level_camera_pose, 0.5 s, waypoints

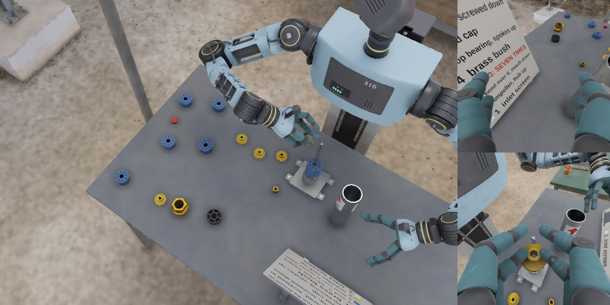R 211 1147 640, 85 51 -13, -15 0 -99, 13, tips 19 -14 131, 19 14 131, -19 16 131, -19 -16 131. L 368 1255 350, -87 50 2, 2 0 100, 112, tips 19 66 131, 19 -66 131, -19 -66 131, -19 66 131. Base. Camera 1477, -3 89 45, 100 3 0
R553787410585551487485500401013t500500500i500500500m500500500r500500500 L592814338413550502502500600112t500500500i500500500m500500500r500500500 B500500500

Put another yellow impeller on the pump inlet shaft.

R564790409585550485482500402012m500487495r500513495
